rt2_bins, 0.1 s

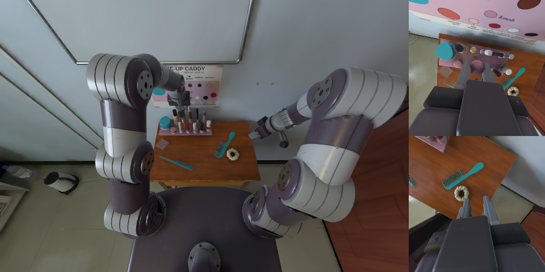R 412 -242 948, 29 26 -92, 64 -77 -1, 31. L 541 111 993, 34 0 -94, 2 -100 0, 29. Base. Head 0 57. Camera 14 0 1548, 54 0 -84, 0 -100 0

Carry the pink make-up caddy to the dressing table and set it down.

0 128 128 128 128 128 128 171 116 123 128 128 128 128 255 128 128 128 128 128
